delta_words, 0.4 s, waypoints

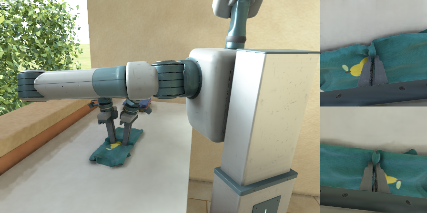R -157 521 972, -17 98 3, -22 -1 -98, 7. L -218 521 982, 17 99 -3, 21 -1 98, 7. Base. Camera 1339, 1 32 95, 100 -3 0

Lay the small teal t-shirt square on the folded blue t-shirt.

R up 148 away 1 ccw 1 close 1 L left 1 up 149 tipnear 1 ccw 1 tipright 1 close 1 B500500500
